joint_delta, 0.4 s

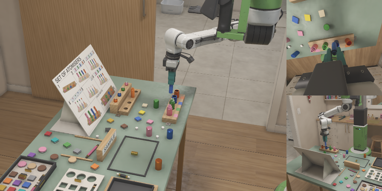R joints 79 71 -104 135 67 -94 54, 691 -110 950, 0 0 -100, 6 -100 0, 18. Torso joints 495. Base. Camera 308 1515 1804, 27 -83 -49, -95 -32 2

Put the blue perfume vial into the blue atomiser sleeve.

R528500478512487507489482 B500500500
